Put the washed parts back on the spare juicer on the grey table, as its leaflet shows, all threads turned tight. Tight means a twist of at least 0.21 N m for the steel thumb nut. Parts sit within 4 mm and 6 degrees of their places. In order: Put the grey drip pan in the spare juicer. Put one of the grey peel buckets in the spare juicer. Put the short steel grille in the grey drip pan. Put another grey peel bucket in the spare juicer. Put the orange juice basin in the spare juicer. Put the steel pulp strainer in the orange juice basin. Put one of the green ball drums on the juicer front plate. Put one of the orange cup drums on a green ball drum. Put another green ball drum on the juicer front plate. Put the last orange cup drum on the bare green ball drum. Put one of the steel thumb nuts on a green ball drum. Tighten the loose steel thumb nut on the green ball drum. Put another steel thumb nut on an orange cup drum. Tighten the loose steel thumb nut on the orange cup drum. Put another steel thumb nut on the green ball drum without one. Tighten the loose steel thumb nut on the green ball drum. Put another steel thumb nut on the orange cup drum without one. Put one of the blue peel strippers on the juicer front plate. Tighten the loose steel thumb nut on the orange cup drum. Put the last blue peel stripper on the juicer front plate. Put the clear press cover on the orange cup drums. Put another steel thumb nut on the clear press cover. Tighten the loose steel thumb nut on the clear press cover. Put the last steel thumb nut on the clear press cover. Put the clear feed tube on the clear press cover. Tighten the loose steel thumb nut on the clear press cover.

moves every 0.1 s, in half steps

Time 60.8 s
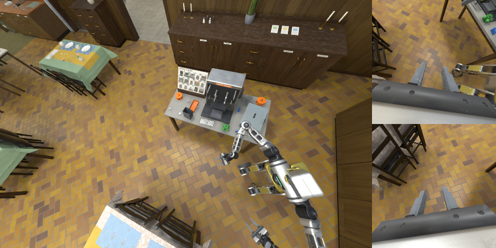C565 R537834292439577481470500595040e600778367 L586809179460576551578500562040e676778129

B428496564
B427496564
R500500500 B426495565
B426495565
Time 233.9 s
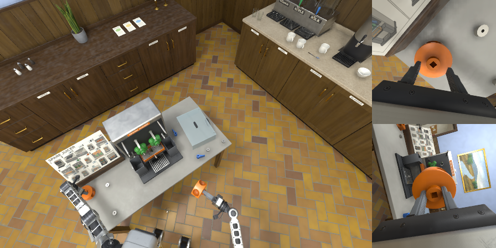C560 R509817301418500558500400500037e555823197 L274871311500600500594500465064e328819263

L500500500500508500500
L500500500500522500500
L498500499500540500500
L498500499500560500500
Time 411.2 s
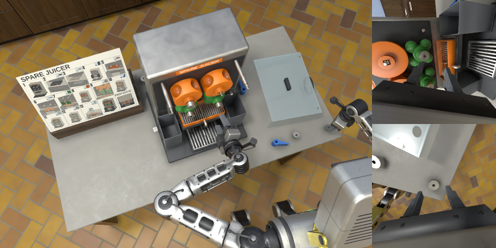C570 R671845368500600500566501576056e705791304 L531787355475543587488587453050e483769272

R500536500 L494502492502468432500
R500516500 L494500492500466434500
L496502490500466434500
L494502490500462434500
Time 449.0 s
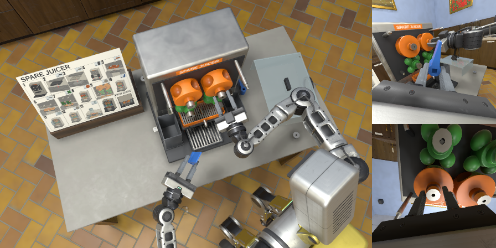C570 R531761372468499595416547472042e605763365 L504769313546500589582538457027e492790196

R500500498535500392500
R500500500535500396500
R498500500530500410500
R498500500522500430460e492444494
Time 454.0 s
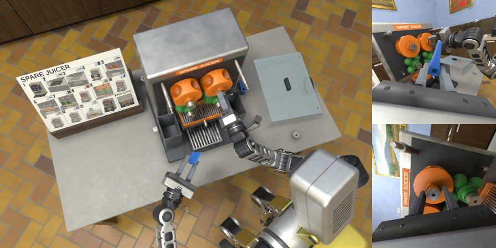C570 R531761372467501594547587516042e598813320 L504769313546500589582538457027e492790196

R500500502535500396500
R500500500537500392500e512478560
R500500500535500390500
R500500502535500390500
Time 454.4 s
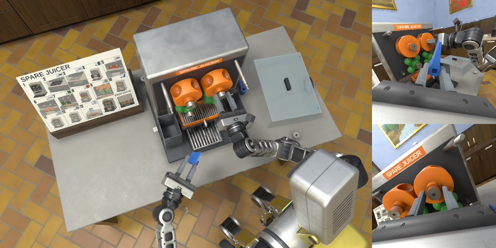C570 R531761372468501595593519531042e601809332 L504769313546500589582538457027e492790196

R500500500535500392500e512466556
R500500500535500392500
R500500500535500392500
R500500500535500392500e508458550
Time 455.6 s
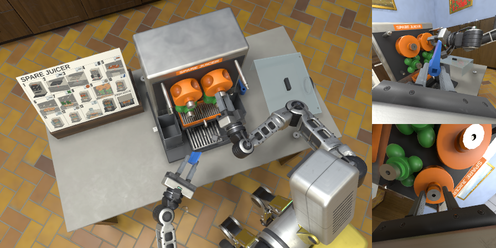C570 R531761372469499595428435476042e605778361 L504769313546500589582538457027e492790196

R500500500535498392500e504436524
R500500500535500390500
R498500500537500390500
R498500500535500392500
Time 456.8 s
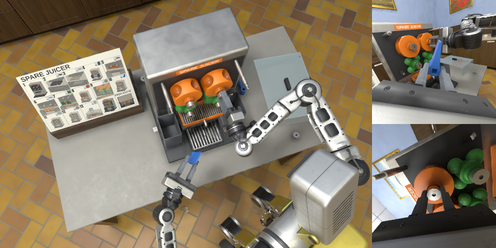C570 R531760372467500595483598495031e603743364 L504769313546500589582538457027e492790196

R500502498498498506500
R498502498486498538500
R498502498474500572500
R498502498466500594500
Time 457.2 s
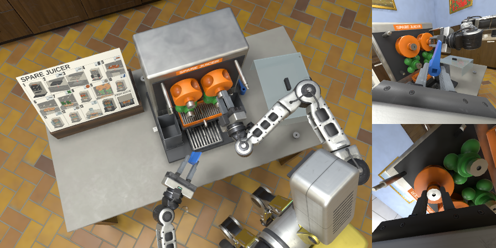C570 R531760372467499594458590486031e604748365 L504769313546500589582538457027e492790196

R500502498463500606500
R500502500463500610500
R498502500463500610500
R498502498463500610500
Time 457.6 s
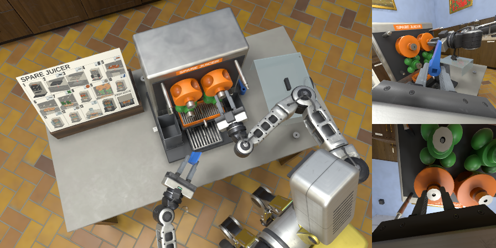C570 R531760372468499595408526469031e605762365 L504769313546500589582538457027e492790196

R498502498463500610500
R498502498463498612500
R498502498463498612500e502560482
R498502498463498610500
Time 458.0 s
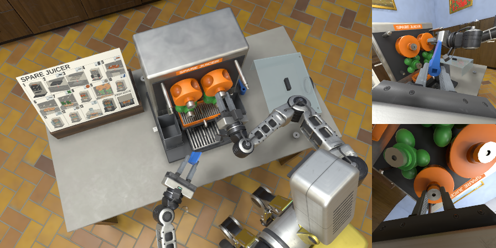C570 R531760372469499595423442474031e605775362 L504769313546500589582538457027e492790196

R498502498463498610500
R498502498463498612500
R498502498463500612500
R498500498463500612500e494552464
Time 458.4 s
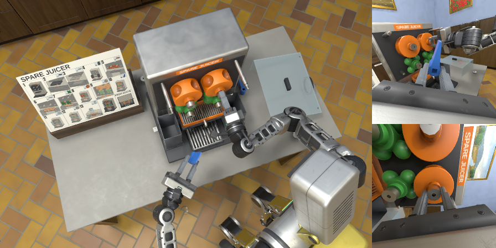C570 R531760372469500595492400498031e605789355 L504769313546500589582538457027e492790196

R498500498463500612500
R498500498463500610500
R498500498463500610500
R498500498465500612500e494544452
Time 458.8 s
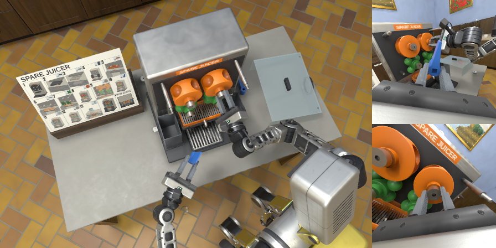C570 R531761372469502595567430523031e603800345 L504769313546500589582538457027e492790196

R498500498465500612500
R500500498463500612500
R500500498463500612500e490536446
R500502498463500612500
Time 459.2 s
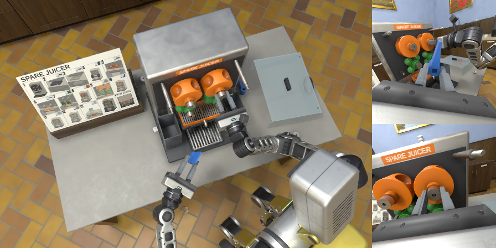C570 R531761372468501595594509532030e601807334 L504769313546500589582538457027e492790196

R500502498463500614500
R500502500461500614500e490524442
R500500500463500612500
R502500500468500596500
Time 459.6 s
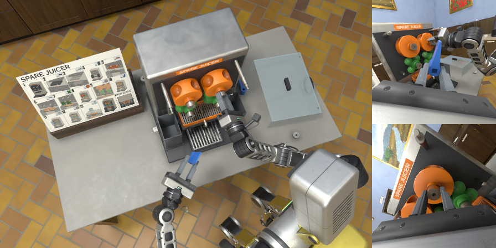C570 R531761372467501594555581519031e598813322 L504769313546500589582538457027e492790196

R502500500474502574500e494510462
R502500500486502542500
R502502500496500516500
hold
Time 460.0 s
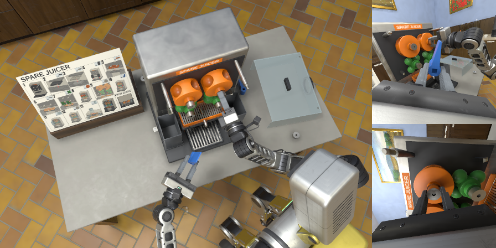C570 R531761372467500594525597508030e598814317 L504769313546500589582538457027e492790196

hold
R504502500492502522500
R504502500488502536500
R502502500490500528500
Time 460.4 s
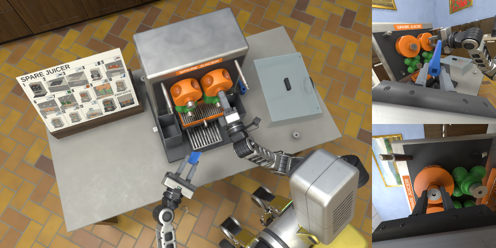C570 R531760372467500594512599505031e597814315 L504769313546500589582538457027e492790196

R502502500494500514500
hold
hold
R502502500498500502519
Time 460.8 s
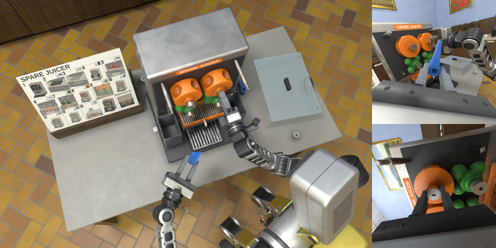C570 R531760372467500594507600503031e597814314 L504769313546500589582538457027e492790196

hold
hold
hold
R500500500502500498500
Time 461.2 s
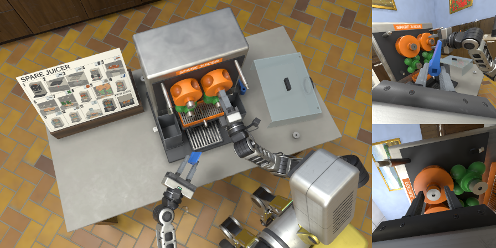C570 R531761372467500594507600502050e597814314 L504769313546500589582538457027e492790196

R502500494504500488500
R506500486510500474500
R508500474516500454500e508502516
R512500466522500438500e508500520
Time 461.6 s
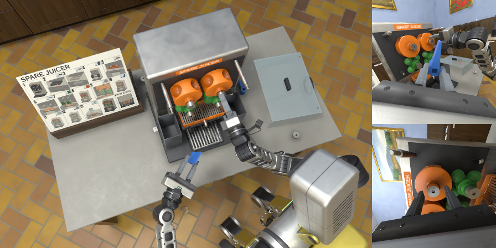C570 R532761368466500594533594511050e598815316 L504769313546500589582538457027e492790196

R514498464524500432500e508498520
R512498466524502434500e506496518
R510500474518502448500e504496514
R506500482512500466500
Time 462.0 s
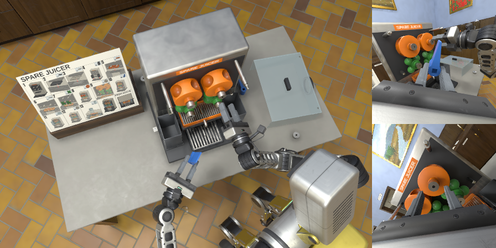C570 R535761361467500594569568524050e600814320 L504769313546500589582538457027e492790196

R502500490506500482500
hold
hold
hold
R506506504496494492500 L494512514500488500500
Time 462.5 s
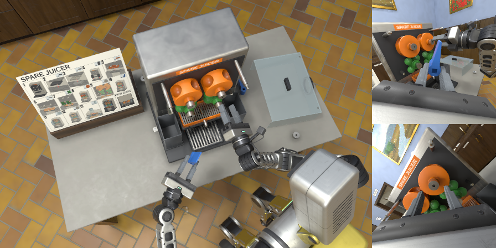C570 R535761360467500594572564525050e600814320 L504769313546500589582538457027e492790196

R514514506494488482500 L486522528500478500500
R516516506494488478500 L484524532500476500500
R514514506494488478500 L486522530500476500500
R514514506494488480500 L486524526500476500500
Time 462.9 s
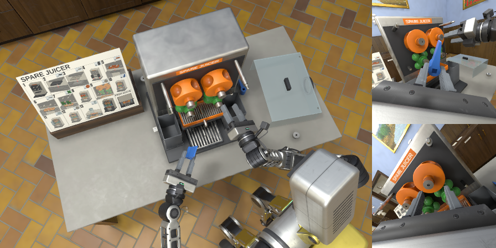C570 R538764362460510591579554529050e603815322 L501774320530500595588538472027e491790197

R514514506492488480500 L484526528498476500500
R514514506492488480500 L484524528498476500500
R510512506496490484500 L496516520502484500500e482476512
R510510504496492488500 L500510514502490500500e514538512
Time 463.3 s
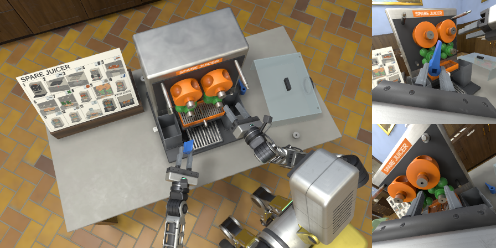C570 R541767363454520586583544534050e606816324 L499779325515500599591538486027e487783199

R508506502496494490500 L490514512500486498500e532566516
R506506502498494492500 L484512514500484500500
R506508504498492490500 L486512514500486500500
R508508504498492490500 L488514514500486500500
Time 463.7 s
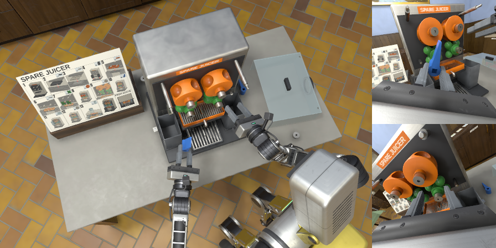C570 R542768363451526583584538538050e607816325 L497782328505499600592538495027e494797203

R508506502498492490500 L490514512500486500500
R508508502496492490500 L492512512500488500500e532540522
R508508504496494490500 L492512514500488500500e528532522
R508508504498494490500 L492512514500488498500e530532524
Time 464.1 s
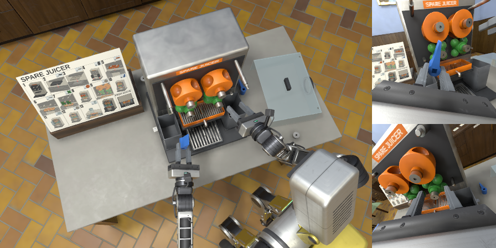C570 R544770364448532580585533542050e608815327 L495784331496500600592538504027e501806208

R514514506496484482500 L486520526500478498500e552550542
R528526508492468468500 L474536548500464500500e588572578
R538534512490458460500 L470536560500462500500e596566594
R540536512492452458500 L474524562500474500500
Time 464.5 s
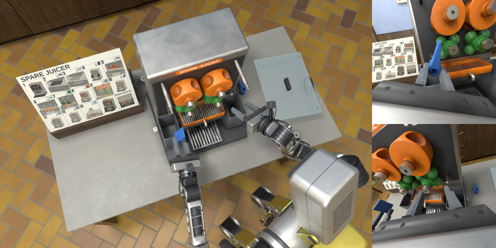C570 R550775366441547566579517558050e613814332 L490791340474499597590537524027e517819222

R540536510492448460500 L478512558500486500500
R540536508492446464500e558482548 L480502556
R540534508494444468500e586470560 L484500548
R540534508494442472500e602460561 L488498536
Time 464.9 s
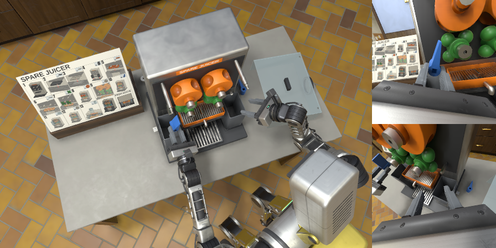C570 R559783368436567538552502585050e627810343 L485792353468500595588537530027e520819235

R536528504494450478500e594458548 L494498520
R528520502494464484500e570464532 L498500508
R516512500496478490500e542476518
R506506500498490496500
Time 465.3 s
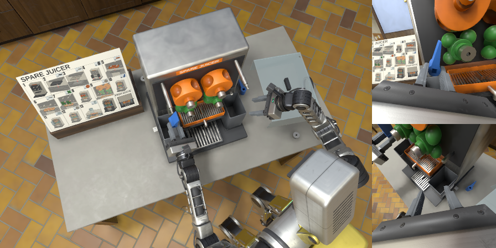C570 R565787369437576517526500597050e643803351 L485792355468499595588537530027e519818238

hold
hold
L500500502
L500500504
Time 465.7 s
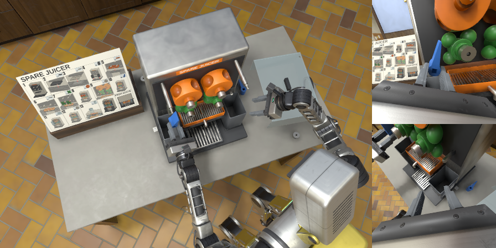C570 R565788369437576516524500597050e643802351 L485792356468499595588537530027e519818238

L498500506
L498500508498500500500
L498500510
L496500510
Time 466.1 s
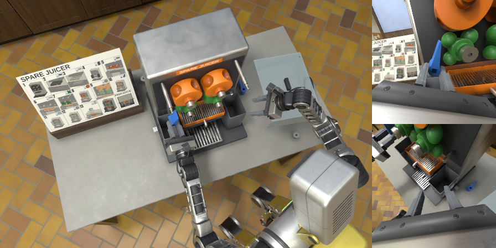C570 R565788369437576516524500597050e643802351 L484792357468500595588537529027e519818240

L496498512500500502500
L496498514
L496500516
L494500516
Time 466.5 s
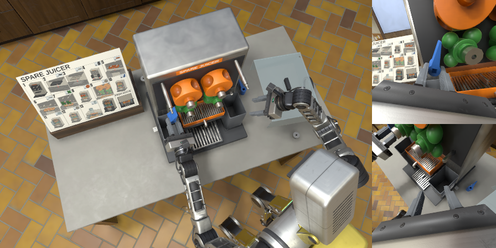C570 R565788369437576516525500597050e643802351 L483792361468500595588538529027e518816242

L496500512
L498500508
hold
hold
hold
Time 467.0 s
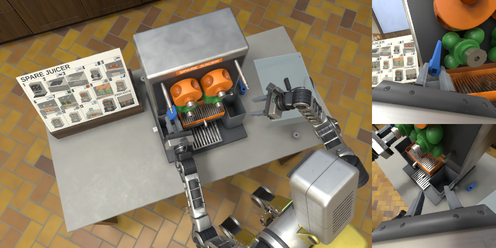C570 R565788369437576516524500597050e643802351 L482792362468500595588538529027e518816244

L498500506
L496500512
L492500522
L490500528
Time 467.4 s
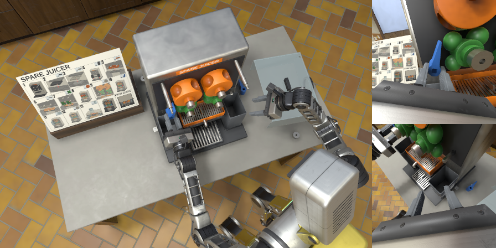C570 R565788369437576516525500597050e643802351 L481792366468500595588538529027e517815247

L492500526
L494500520
L494500514
L496500510
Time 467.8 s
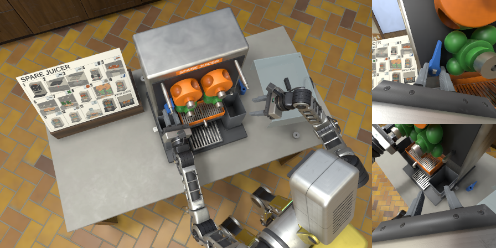C570 R565788369437576516525500597050e643802351 L480792370468500595588538529027e516812251

L498500508
hold
hold
L500500502500500500513
hold
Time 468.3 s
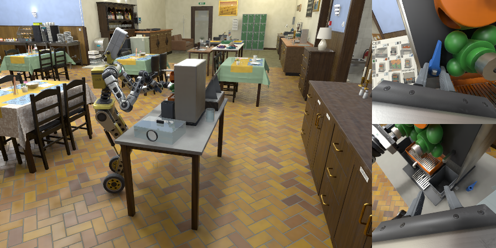C522 R440640791548576543567500425050e381655737 L489645861596500473475538411032e370665898

hold
hold
L499500498
L488502501
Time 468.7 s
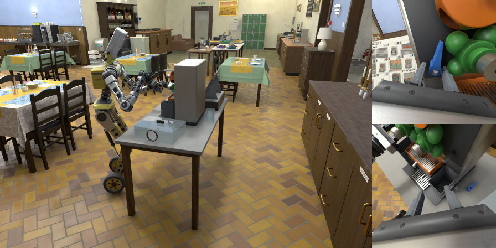C522 R440640791548576543567500425050e381655737 L489645862596500473475538411039e370665898

L472502505
L449500511
L437498514
L448500516
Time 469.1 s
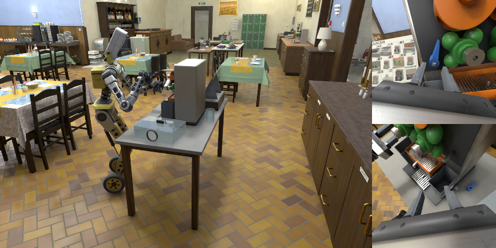C522 R440640791548576543567500425050e381655737 L478645864596500473475538411040e363669901

L465502512
L482500505
hold
L501500502
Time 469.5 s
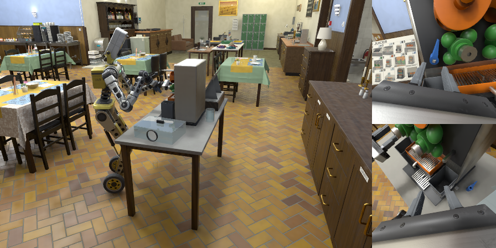C522 R440640791548576543567500425050e381655737 L475645865596500473475538411040e358670903

hold
hold
hold
R510512486500508510500e500488486 L488504511497496509500
R523526470499518520500e503474469 L474506525493492522500
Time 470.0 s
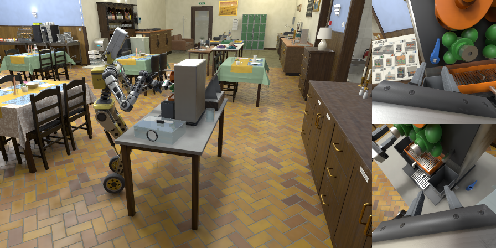C522 R441642790547578542565502424050e381654736 L474645866597502474475537410040e358671903

R537540448498530533500e507456457 L455510541488488535500
R547552431498540543500e513442455 L441514555486482546500
R552558423494548545500e520442465 L434516562485478552500
R553562422492552544500e529450485 L431518562483474553500
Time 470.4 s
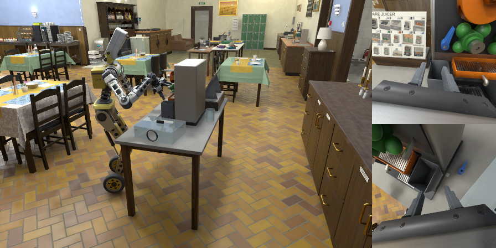C522 R450652776532591528537515409050e384643727 L462648878594531485478519404040e354672904

R556564430488550540500e535464505 L429518563485470552500
R559570440487546533500e541482528 L428516564486468551500
R560580457488542528500e546496546 L428514564487466548500
R562586474487536523500 L430512560489466544500
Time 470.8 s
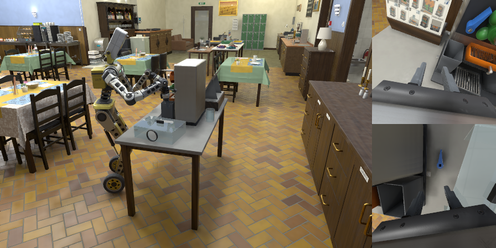C522 R463668763512599512499512401050e393638732 L446651892578562500497503400040e357671904

R559588484486532519500 L445510547493472536500
R553588488487528516500 L464506532495480525500
R538582491490520510500 L482502517497490514500
R522572497493510505500
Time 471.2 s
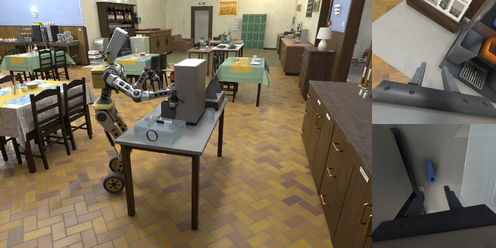C522 R474687759500600502476502403050e403637747 L437653899564576508512500401040e360669905

R511554502 L498500501
R505536504 L500500500
R499520503
hold
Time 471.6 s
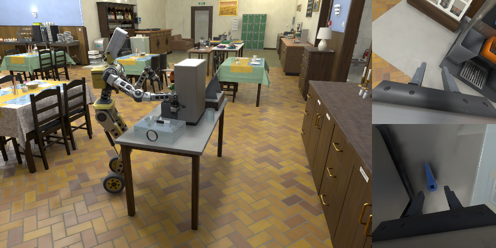C522 R475696759500600500475500403050e404638751 L437653899564577508512500401040e361669905

hold
hold
R503504501
R507510503
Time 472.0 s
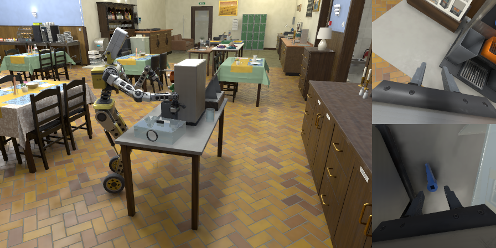C522 R476696759500600500475500403050e404638751 L437653899564577508512500401040e361669905

R507520503500498500500
R504528502
R502530503
R501528502
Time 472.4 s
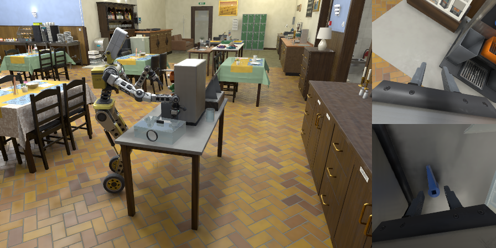C522 R477702760500600500476500403050e405638754 L437653899564577508512500401040e361669905

R500520500
R500512500
R500506500
hold
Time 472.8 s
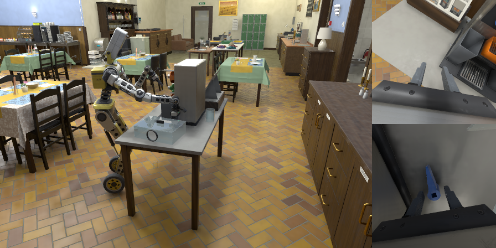C522 R477705760500600500476500403050e405638756 L437653899564577508512500401040e361669905

R500500500
R500500500500500500460
R500500500500500500460
R500500500500500500460
R500500500500500500490
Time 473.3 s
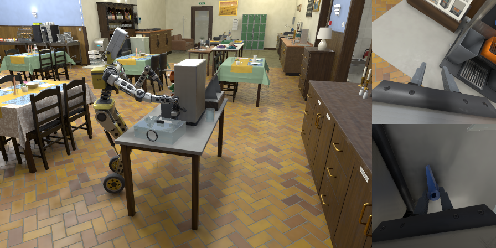C522 R477705760500600500476500403026e405638756 L437653899564577508512500401040e361669905

R500500500500500500490
R500500500500500500490
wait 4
R500490500
R500474500
R499448498
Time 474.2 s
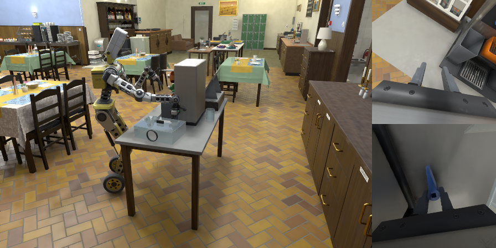C522 R477701760500600500476500403026e405638754 L437653899564577508512500401040e361669905

R497426499499500498500
R486408497499500496500
R475398495500498493500
R464394493498496489500e470490435
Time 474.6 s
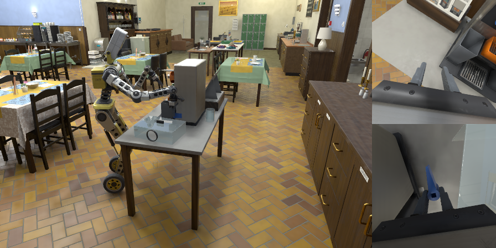C522 R473680759505600499477501403026e402637745 L437653899564577508512500401040e361669905

R457392493495498486500
R453392491495498486500
R453392491495496486500e473458436
R454392493494496485500e476428429
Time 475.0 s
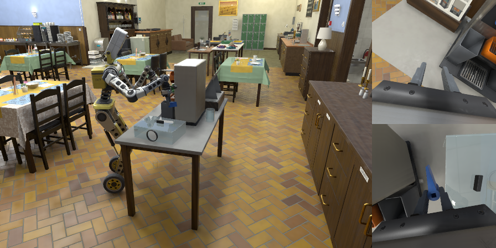C522 R463656757517598495480499402026e395632731 L437653899564577508512500401040e361669905

R453398496496496483500e473432439
R456420511494494477500e473458458
R464446529489494469500e475484471
R473476550482492456500
